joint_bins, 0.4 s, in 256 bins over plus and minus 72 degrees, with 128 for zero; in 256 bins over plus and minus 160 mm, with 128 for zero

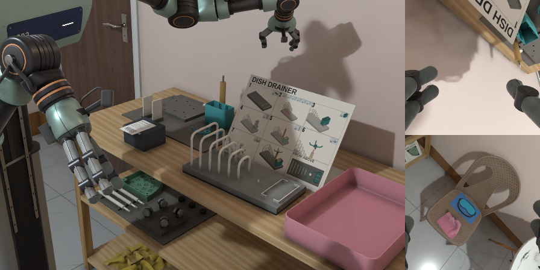R joints 8 14 137 7 -104 62, 508 -293 1209, 65 -9 -76, 41 -79 45, 126, tips 0 -75 146, 12 74 147, -12 74 147. L joints 29 56 63 10 -100 -5, 412 768 1174, -24 55 -80, -91 -42 -2, 75, tips 0 47 146, 12 -46 147, -12 -46 147. Torso joints 910. Base. Camera 934 -796 1606, -41 80 -43, 88 47 1

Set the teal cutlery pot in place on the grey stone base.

127 138 126 137 131 136 255 128 128 128 128 128 128 128 128 128 127 128 133 128 124 130 153 128 128 128 128 128 128 128 128 128 128 101 179 141
